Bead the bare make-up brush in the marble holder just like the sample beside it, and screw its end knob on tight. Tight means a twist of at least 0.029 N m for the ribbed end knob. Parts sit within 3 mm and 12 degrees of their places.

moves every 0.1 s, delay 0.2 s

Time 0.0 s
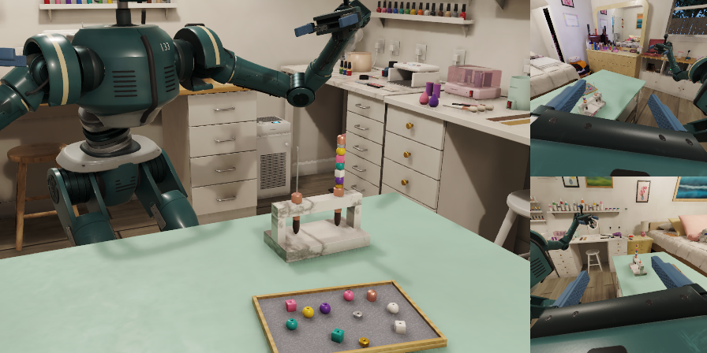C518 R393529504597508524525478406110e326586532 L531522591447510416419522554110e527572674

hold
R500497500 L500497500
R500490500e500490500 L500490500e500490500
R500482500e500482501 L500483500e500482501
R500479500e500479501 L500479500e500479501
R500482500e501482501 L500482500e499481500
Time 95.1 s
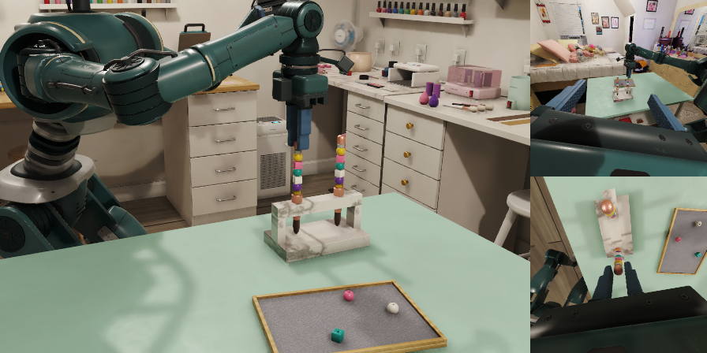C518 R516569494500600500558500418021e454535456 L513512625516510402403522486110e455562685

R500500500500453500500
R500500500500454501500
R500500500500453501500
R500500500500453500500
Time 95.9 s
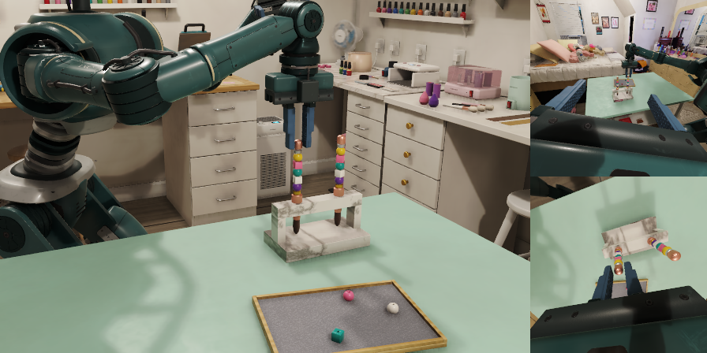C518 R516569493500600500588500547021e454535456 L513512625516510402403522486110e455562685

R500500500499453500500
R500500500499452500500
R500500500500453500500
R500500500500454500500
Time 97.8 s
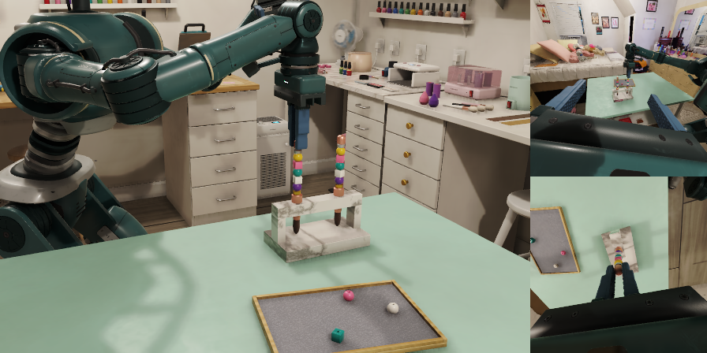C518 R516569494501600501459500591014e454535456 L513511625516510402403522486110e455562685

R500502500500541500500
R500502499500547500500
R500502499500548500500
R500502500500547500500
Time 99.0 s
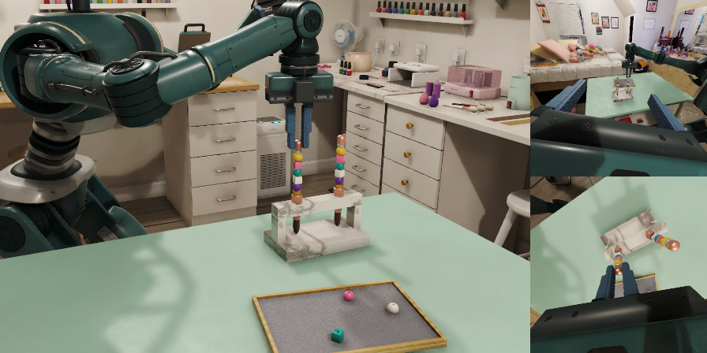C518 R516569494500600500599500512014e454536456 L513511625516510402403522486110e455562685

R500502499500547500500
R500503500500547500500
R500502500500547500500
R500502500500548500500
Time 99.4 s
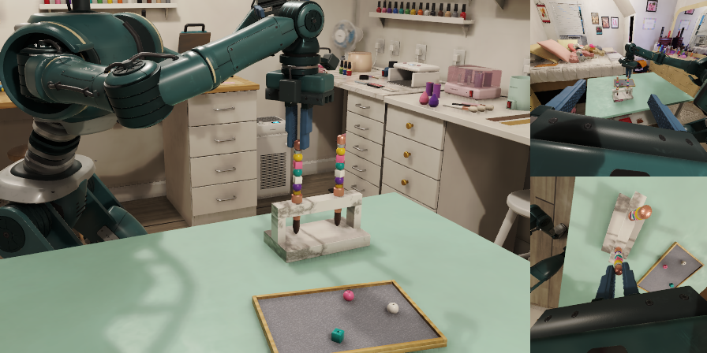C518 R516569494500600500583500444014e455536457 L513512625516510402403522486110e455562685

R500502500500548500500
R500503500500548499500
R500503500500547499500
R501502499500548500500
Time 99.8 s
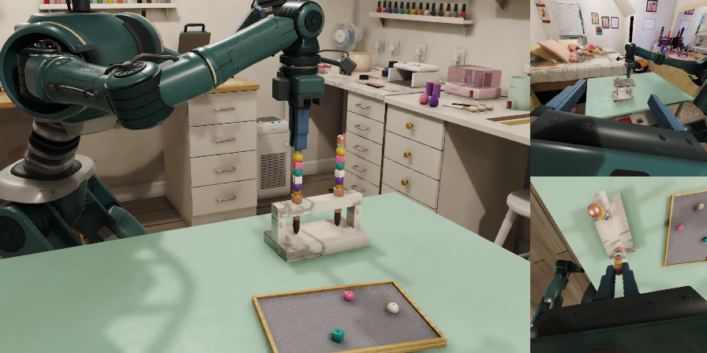C518 R516569494500600500526500403014e455537457 L513512625516510402403522486110e455562685

R501502499501548500500
R500502500500548500500
R500502500500548500500
R500503500500548500500
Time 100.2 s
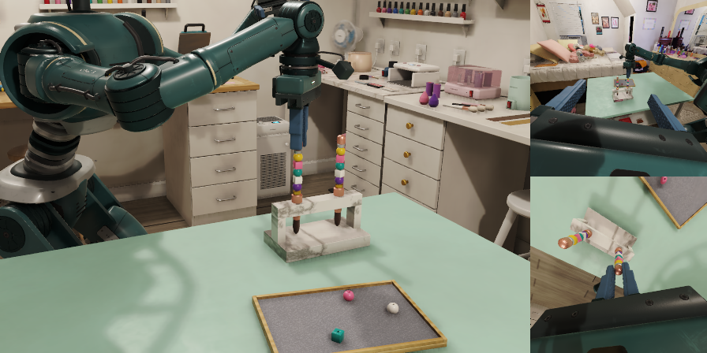C518 R516569493500600500457500410014e455537457 L513512625516510402403522486110e455562685

R500503500500548500500
R500502500500548500500
R500503500500547500500
R501503500501548500500
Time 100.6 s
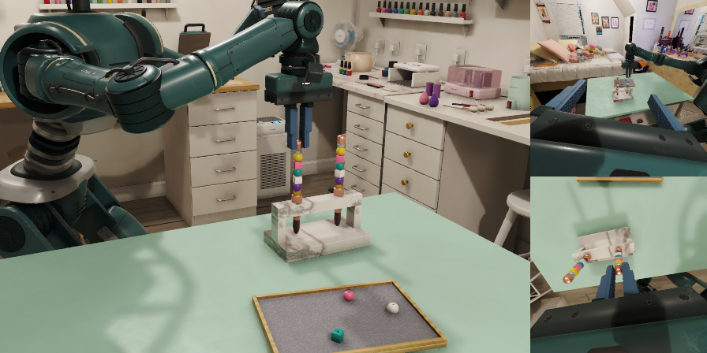C518 R516569494500600500408500461014e455538457 L513511625516510402403522486110e455562685

R501502500500548500500
R500502500500547500500
R500502499500548500500
R500502499500539500510
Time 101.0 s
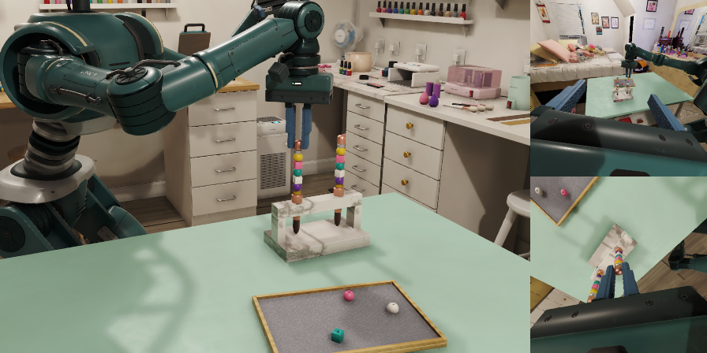C518 R516569494500600500405500531014e456539457 L513512625516510402403522486110e455562685

R500502500500520500507
hold
R500499500500501500500
R500499500500491500500
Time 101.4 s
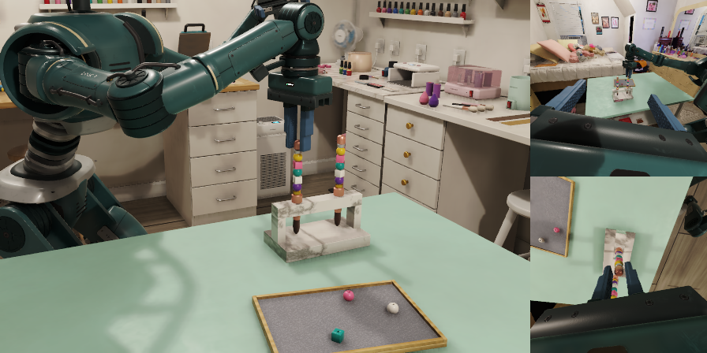C518 R516569494500600500427500569021e456540457 L513512625516510402403522486110e455562685

R500499500500472500500
R500499500500459500500
R500499500500454500500
R501500500500453500500
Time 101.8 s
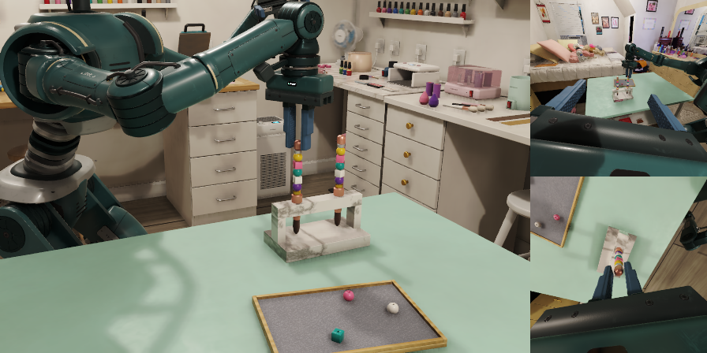C518 R516569494500600500411500546021e455539457 L513511625516510402403522486110e455562685

R501500500500452500500
R500500500500453500500
R499500500500452500500
R500500500499453500500
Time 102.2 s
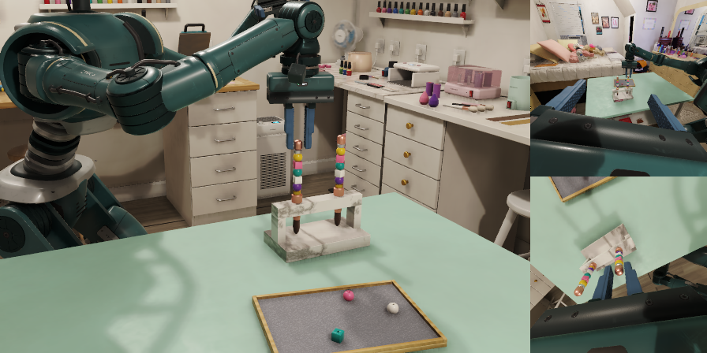C518 R516569494500600501403500477021e455539457 L513512625516510402403522486110e455562685

R500500500499453500500
R500500500500453500500
R500500500500452500500
R500500500500452500500
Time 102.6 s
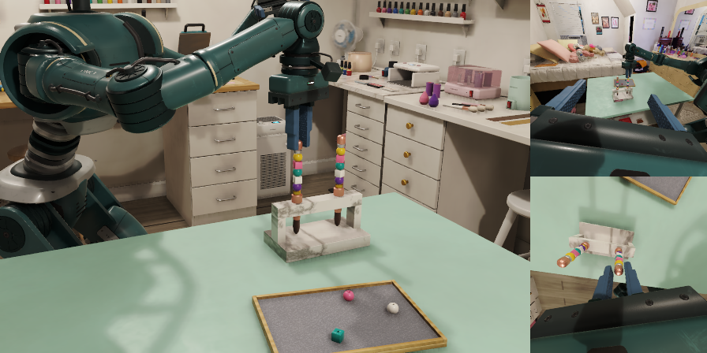C518 R516569494500600500441500419021e455538457 L513512625516510402403522486110e455562685

R500500500500453500500
R500500500500454500500
R500500500500453500500
R500500500500453500500
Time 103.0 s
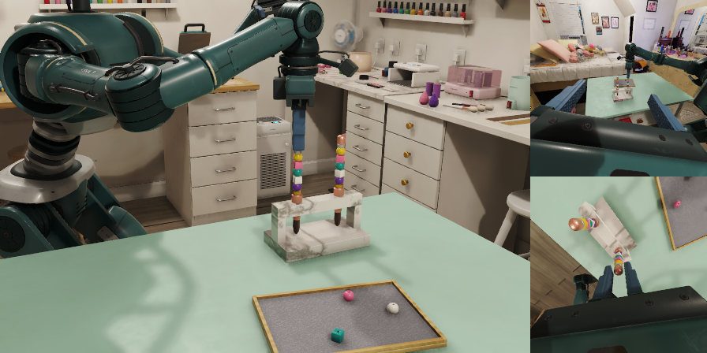C518 R516569494500600500509500400021e455537457 L513512625516510402403522486110e455562685

R500500500500453500500
R500500500500453500500
R500500499500453500500
R500500499499453500500
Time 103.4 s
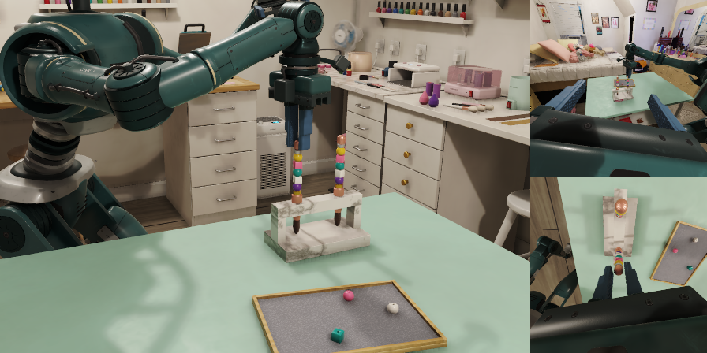C518 R516569494500600500572500431021e455537457 L513512625516510402403522486110e455562685

R500500500499453500500
R500500501500453501500
R500500500500453501500
R500500500500453500500
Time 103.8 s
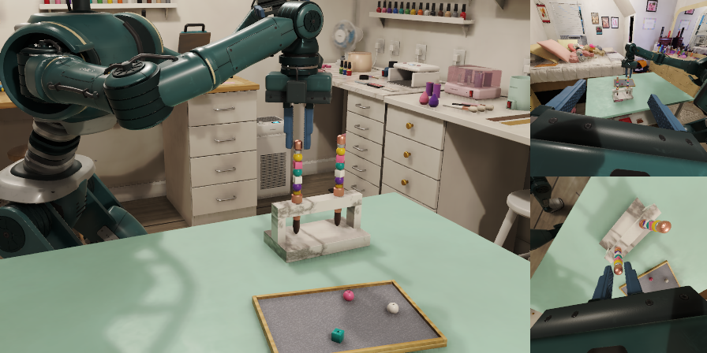C518 R516569494500600500600500495021e455537456 L513512625516510402403522486110e455562685

R500500500500452500500
R500500500500453500500
R500500500500453500500
R500500500500453500500
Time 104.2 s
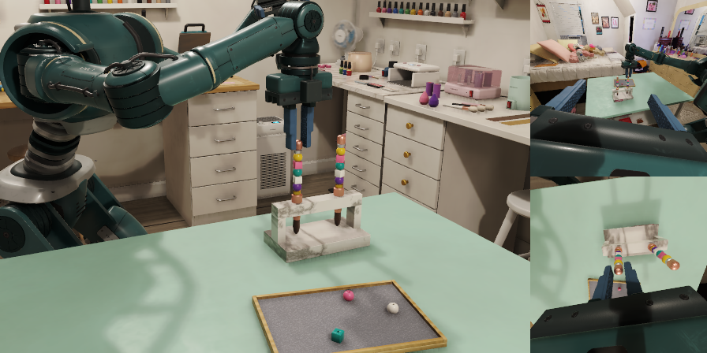C518 R516569494500600500579500562021e455536456 L513512625516510402403522486110e455562685

R500500500500452500500
R500500500499453500500
R500500500499453500500
R500500500500453500500
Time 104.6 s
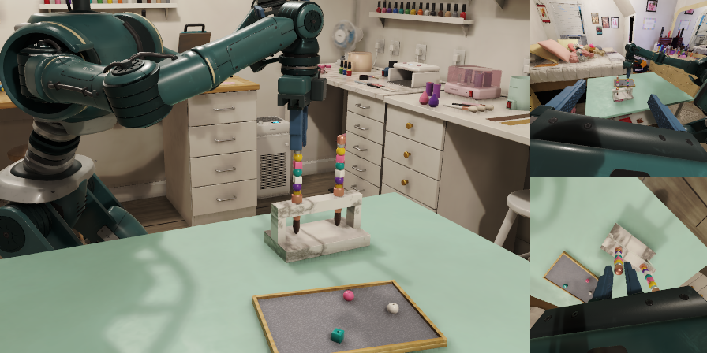C518 R516569494500600501519499598021e455536456 L513512625516510402403522486110e455562685

R500500500500462500500
R500500500500480500500
hold
hold
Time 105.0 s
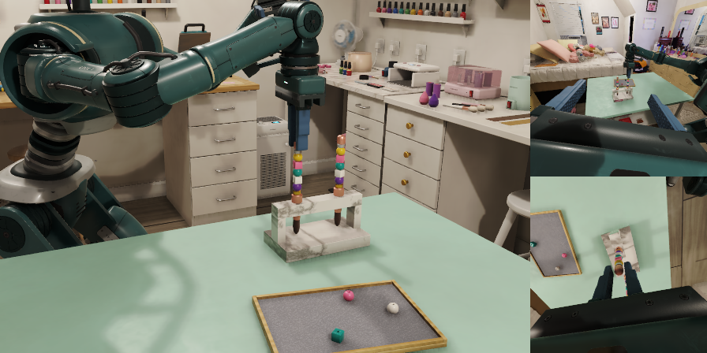C518 R516569493500600500460500592021e454536456 L513512625516510402403522486110e455562685

R500500500500501500489
hold
hold
hold
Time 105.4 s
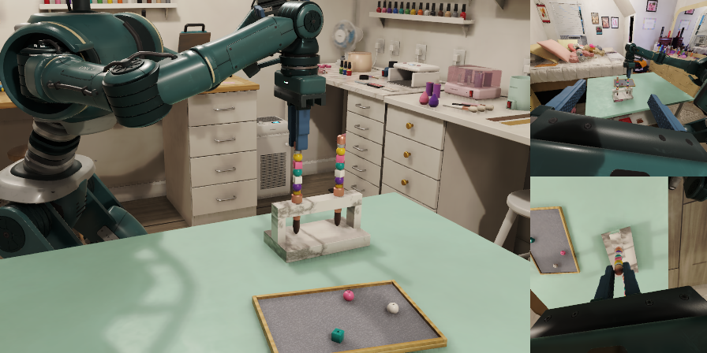C518 R516569494500600501459500591015e454536456 L513512625516510402403522486110e455562685

R500501500
R500502500500500500495
R500503500
hold
R500502499500502501500
R500502499500518501500
R500503500500536500500
R500502500500545500500
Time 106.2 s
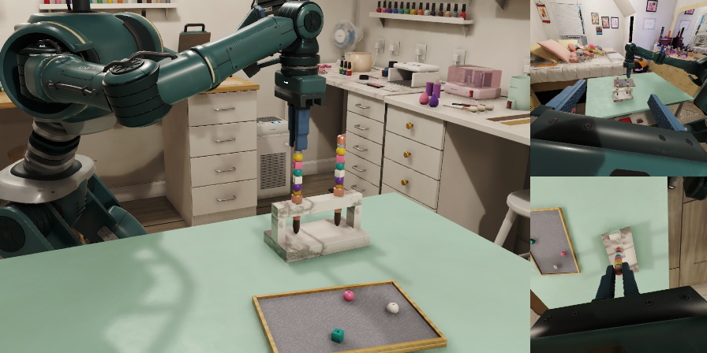C518 R516569493500600501463499593014e454536456 L513512625516510402403522486110e455562685

R500502500500547500500
R500502500500548500500
R500502500500548500500
R500503500500548500500
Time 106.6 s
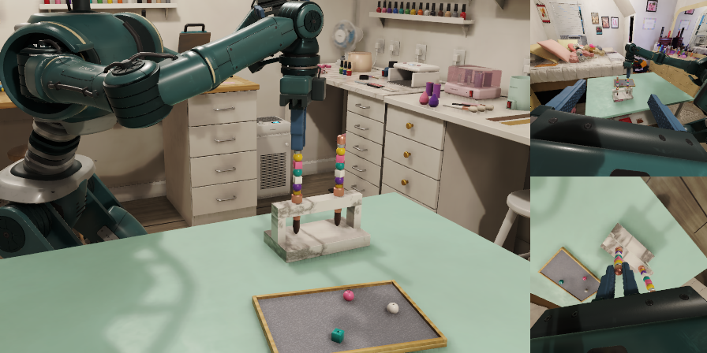C518 R516569494500600500528500596014e455536456 L513512625516510402403522486110e455562685

R500502499501548500500
R500502499501547500500
R500502500500548500500
R500503500500548500500
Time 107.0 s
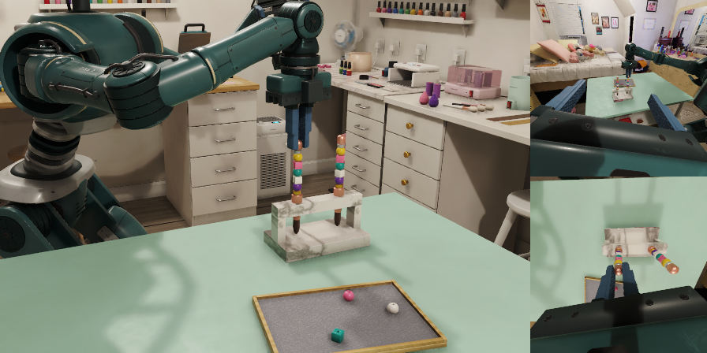C518 R516569493500600500584500554014e455537457 L513512625516510402403522486110e455562685

R501502500500547500500
R501502500500547500500
R500502500500549500500
R500502500500548499500
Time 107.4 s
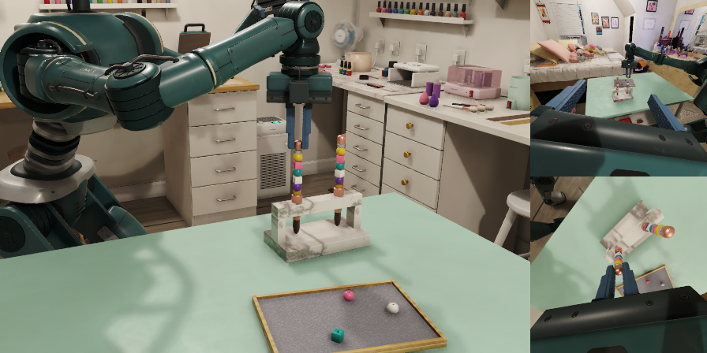C518 R516569494500600500599501485014e455537457 L513511625516510402403522486110e455562685

R500503500500547499500
R500502499500548500500
R500503499500548500500
R500503500500548500500
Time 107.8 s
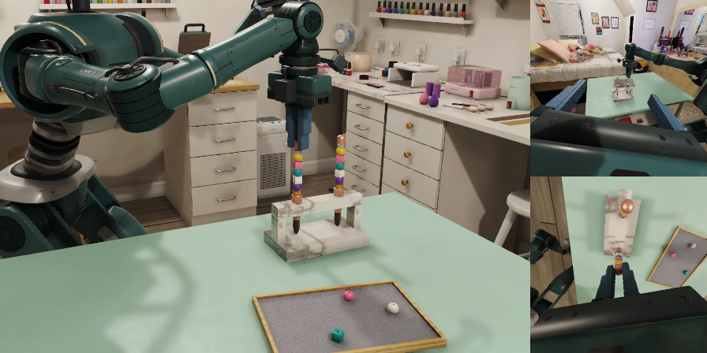C518 R516569494500600500565500424014e455538457 L513511625516510402403522486110e455562685

R500503500500548500500
R500503500500548500500
R500502500500548500500
R500502500500548500500
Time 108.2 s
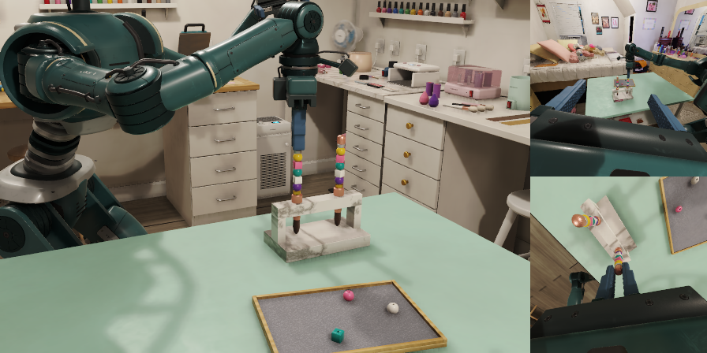C518 R516569493500600500499500400014e455538457 L513511625516510402403522486110e455562685

R500503500500548500500
R500503500500548500500
R501503500500548500500
R501502500500547500500
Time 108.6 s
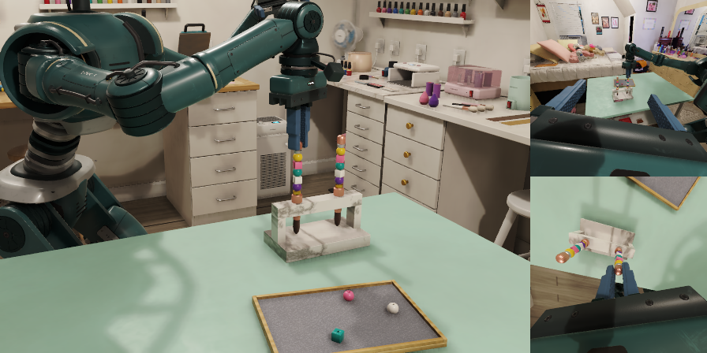C518 R516569494500600500433500426014e455539457 L513511625516510402403522486110e455562685

R500502500501548500500
R500503500501548500500
R500503500500548500500
R500503500500548500500
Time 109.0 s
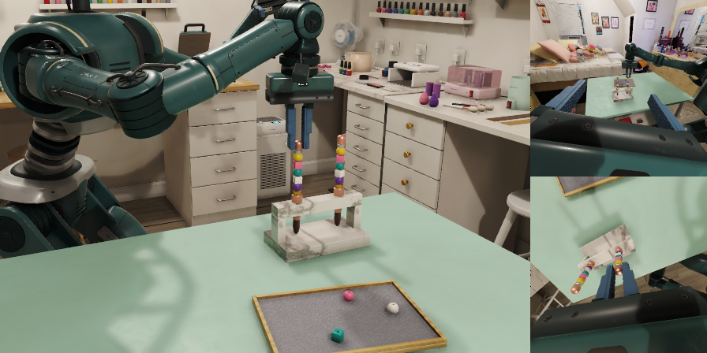C518 R516569493500600500401500487014e456540458 L513512625516510402403522486110e455562685

R500502500500548500500
R500502500500545500510
R500502500500530500507
hold
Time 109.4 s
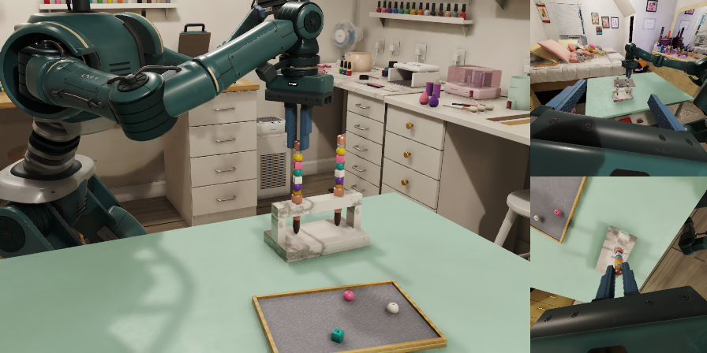C518 R516569494500600500417500556014e456541458 L513512625516510402403522486110e455562685

R500500500500502500500
R500499500500498500500
R500499500500482500500
R500499500500464500500
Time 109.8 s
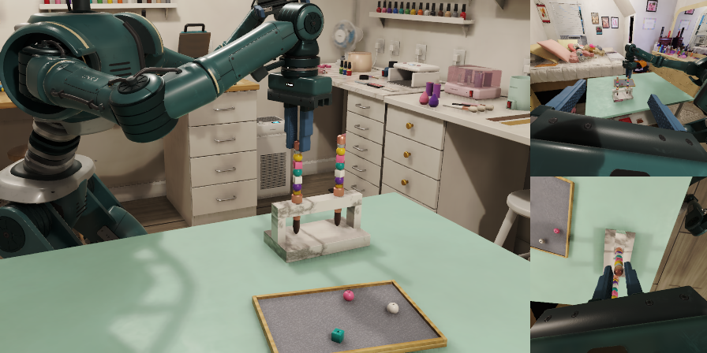C518 R516569494500600500428500569021e456542458 L513512625516510402403522486110e455562685

R500499500500456500500
R500500499500454500500
R500500499500453500500
R500500500500454500500
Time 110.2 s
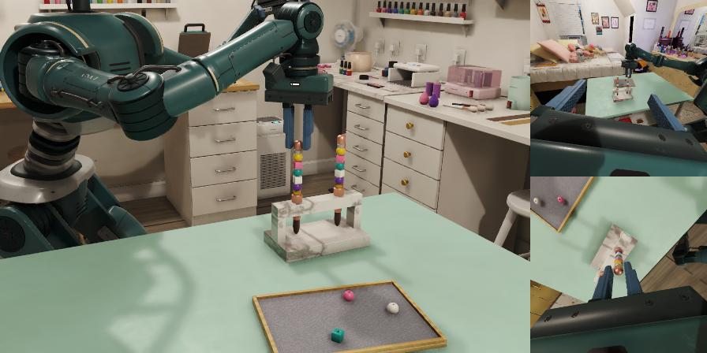C518 R516569494500600500403500523021e456541458 L513511625516510402403522486110e455562685

R500500501500454500500
R500500500500453500500
R500500500500454500500
R500500500499454500500
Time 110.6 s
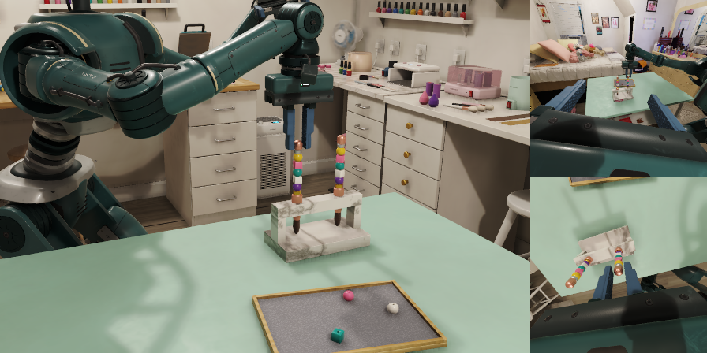C518 R516569494500600500411500455021e455540457 L513512625516510402403522486110e455562685

R500500500499454500500
R500500500500453500500
R500500500500454500500
R500500500500454500500
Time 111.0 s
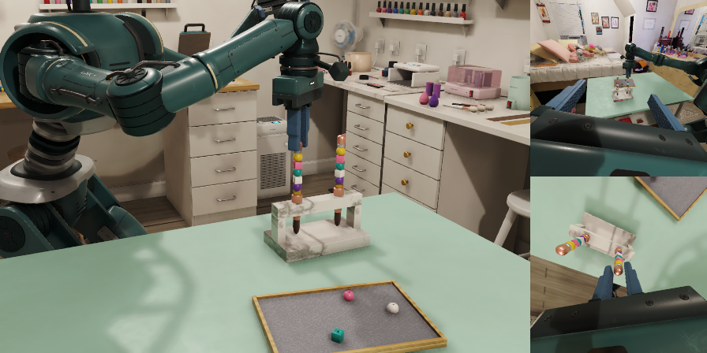C518 R516569494500600500462500408021e455539457 L513512625516510402403522486110e455562685

R500500500500453500500
R500500500500453500500
R500500500500453500500
R500500500500454500500
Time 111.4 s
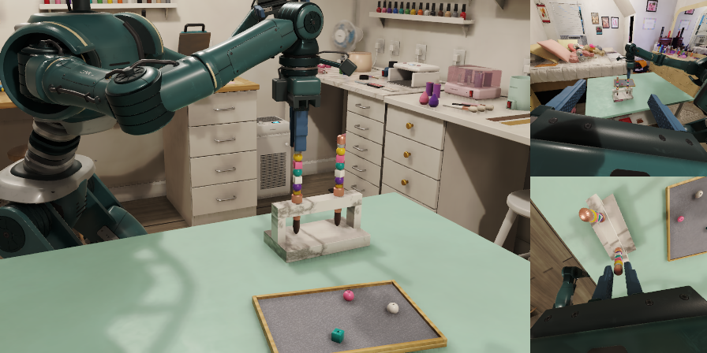C518 R516569493500600500530500405021e455539457 L513512625516510402403522486110e455562685

R500500500500454500500
R500500500500454500500
R500500500499454500500
R501500500499454500500
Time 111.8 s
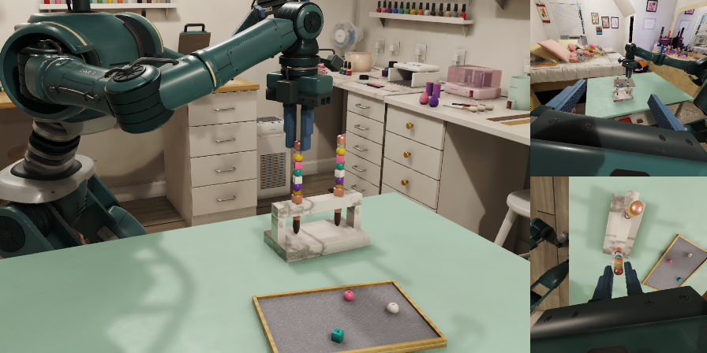C518 R516569494500600501585500447021e455538457 L513512625516510402403522486110e455562685

R501500500500453500500
R500500500500453501500
R500500500500454500500
R500500500500453500500
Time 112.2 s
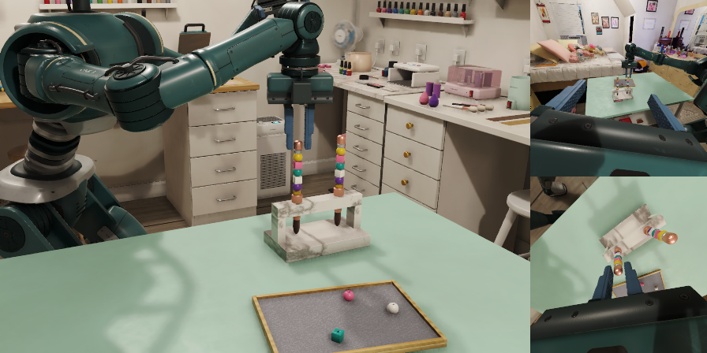C518 R516569494500600500599500515021e455537457 L513512625516510402403522486110e455562685

R500500499500454500500
R500499500499455500500
R500500500499461500500
R500500500500479500500
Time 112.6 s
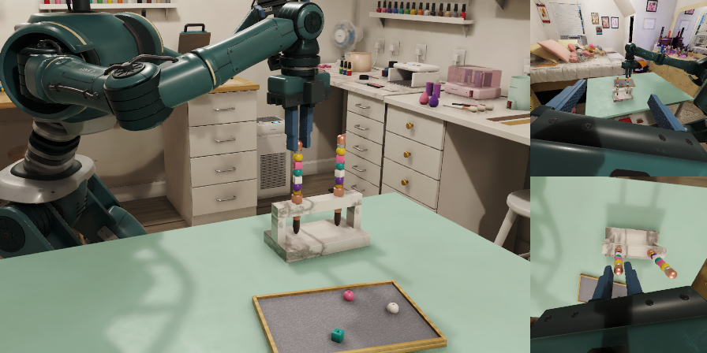C518 R516569493500600501566499575021e455537456 L513512625516510402403522486110e455562685

hold
hold
R500500500500500501479
hold
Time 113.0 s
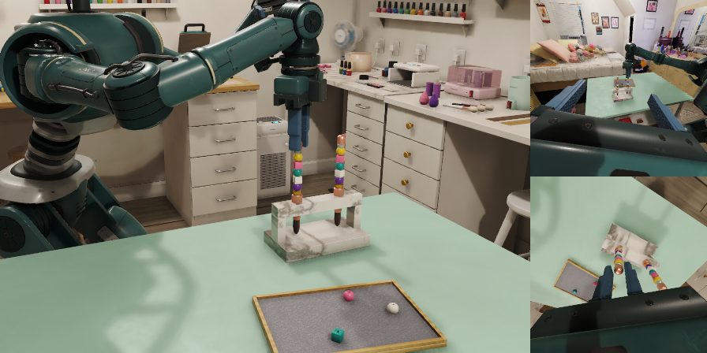C518 R516569493500600500543499590021e455537456 L513512625516510402403522486110e455562685

R500500500500500500500
hold
R500502500
R500505500
